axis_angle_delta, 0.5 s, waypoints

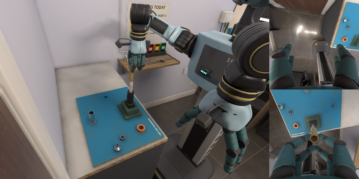R 384 -230 280, -1 -1 -100, -30 -95 2, 15, tips 19 -15 130, 19 16 131, -19 6 130, -19 -5 130. L 458 176 303, 0 0 -100, 0 -100 0, 112, tips 19 66 131, 19 -66 131, -19 -66 131, -19 66 131. Base. Camera 729 237 586, -48 -64 -59, -83 55 7

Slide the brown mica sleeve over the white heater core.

right position: -0.2 0.5 -2.3; rotation: 0.94 -0.32 0.08 0.2; gripper: 0.1; thumb: 0.0 0.9 -0.4; index: 0.0 -1.6 -0.6; middle: 0.0 -1.4 -0.7; ring: 0.0 1.3 -0.7
left position: 0.0 0.0 0.0; rotation: -1.00 -0.04 -0.05 0.1
base: 0.0 0.0 0.0
